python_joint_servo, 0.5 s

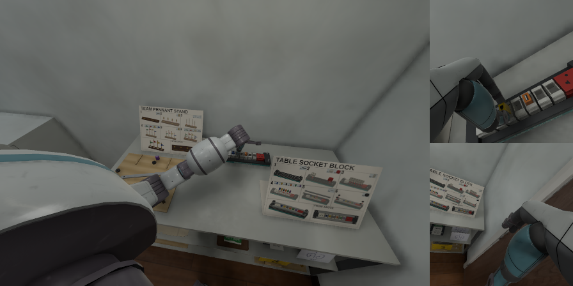R joints -56 51 129 138 117 -101 15, 151 -499 588, 0 0 -100, 100 0 0, 119, tips 21 -14 152, 30 130 154, 6 130 154. L joints 33 28 -24 104 5 -88 53, 703 270 76, 1 0 -100, -88 -48 -1, 5, tips 21 -40 153, 24 -74 155, 9 -56 78. Torso joints 548. Base. Head 34 44. Camera 124 46 731, 59 40 -70, 56 -83 0
right.servo_j([-0.981, 0.893, 2.257, 2.413, 2.044, -1.759, 0.265])
right.gripper.move(0.119)
right.move_thumb(0.021, -0.014, 0.152)
right.move_index(0.030, 0.130, 0.154)
right.move_middle(0.006, 0.130, 0.154)
left.servo_j([0.577, 0.490, -0.421, 1.808, 0.083, -1.541, 0.927])
left.gripper.move(0.005)
left.move_thumb(0.021, -0.040, 0.153)
left.move_index(0.024, -0.074, 0.155)
left.move_middle(0.009, -0.056, 0.078)
torso.move(0.548)
base.move(0.000, 0.000, 0.000)
head.move(0.598, 0.772)

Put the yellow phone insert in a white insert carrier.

right.move_middle(0.006, 0.130, 0.155)
left.servo_j([0.571, 0.489, -0.423, 1.802, 0.077, -1.528, 0.929])
left.gripper.move(0.000)
left.move_thumb(0.023, -0.050, 0.150)
left.move_index(0.025, -0.064, 0.151)
